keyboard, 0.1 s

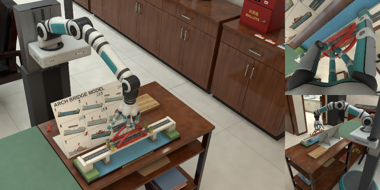R -16 1141 1322, -3 100 0, 61 2 -80, 9, tips 0 -13 147, 94 -30 143, 8 10 147, -8 10 147, -95 -31 143. Base. Camera 1310, 3 58 81, 100 -5 0

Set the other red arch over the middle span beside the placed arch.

> a1 f3 i1 x9
